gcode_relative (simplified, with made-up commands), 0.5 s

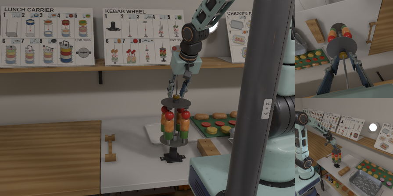R 488 80 311, 48 2 -87, -4 100 0, 39. Base. Camera -401 375 603, 93 -18 -32, -19 -98 1

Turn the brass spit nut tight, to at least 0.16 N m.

G91 G1 X-0.2 Y-1.3 Z-0.4 A-0.1 B0.2 C22.1 S39.4
